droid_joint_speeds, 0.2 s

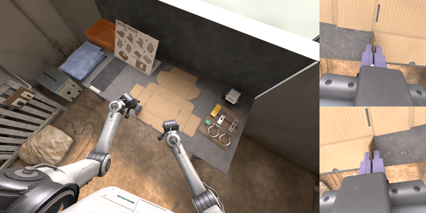R joints 5 0 -45 82 17 -78 42, 399 13 868, 18 1 -98, -22 -98 -5, 6. L joints 2 2 12 84 -38 -75 12, 459 276 868, 16 -9 -98, -23 -97 5, 6. Torso joints 622. Base. Camera 213 19 1729, 34 12 -93, 34 -94 0

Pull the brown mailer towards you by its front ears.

[-0.05, 0.04, -0.09, 0.07, 0.06, -0.02, 0.04, 1.00, -0.10, -0.03, 0.06, 0.11, -0.05, -0.02, -0.01, 1.00, 0.000, 0.000, 0.000, 0.00]
